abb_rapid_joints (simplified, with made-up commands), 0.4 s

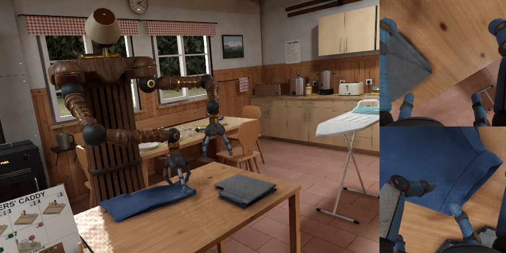R joints 8 66 -103 95 64 -80 19, 507 154 867, -1 0 -100, 29 96 0, 44, tips 0 -32 179, 143 0 160, 0 32 179, -146 0 157. L joints 86 88 -112 123 75 -73 50, 480 470 979, 0 0 -100, -98 -18 0, 195, tips 0 110 179, 110 0 179, 0 -110 178, -110 0 178. Torso joints 452. Base. Camera 1796 -564 1481, -82 53 -20, 56 82 -10
T_ROB_R: MoveAbsJ [7.6,65.7,-102.9,95.3,64.4,-80.4,19.5], v10, fine, tool0;
T_ROB_R: g_MoveTo 44.2;
T_ROB_R: Set_thumb [0.0,-32.0,178.8];
T_ROB_R: Set_index [143.5,0.1,159.9];
T_ROB_R: Set_middle [0.0,31.8,178.7];
T_ROB_R: Set_ring [-146.2,0.1,157.4];
T_ROB_L: MoveAbsJ [86.0,87.8,-112.3,122.8,75.3,-72.9,49.7], v10, fine, tool0;
T_ROB_L: g_MoveTo 195.4;
T_ROB_L: Set_thumb [0.0,109.7,178.5];
T_ROB_L: Set_index [110.1,0.3,178.9];
T_ROB_L: Set_middle [0.3,-110.2,178.5];
T_ROB_L: Set_ring [-110.4,-0.1,178.4];
Set_torso [451.9];
Set_base [0.0,0.0,0.0];

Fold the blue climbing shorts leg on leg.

T_ROB_R: MoveAbsJ [5.4,66.2,-104.1,93.9,65.0,-78.4,11.7], v50, fine, tool0;
T_ROB_R: g_MoveTo 44.8;
T_ROB_R: Set_thumb [0.0,-32.2,178.4];
T_ROB_R: Set_index [146.4,0.1,157.1];
T_ROB_R: Set_middle [0.0,32.4,178.4];
T_ROB_R: Set_ring [-145.5,0.0,157.5];
T_ROB_L: Set_thumb [0.0,109.9,178.3];
T_ROB_L: Set_index [110.2,0.1,178.7];
T_ROB_L: Set_middle [0.2,-109.5,179.3];
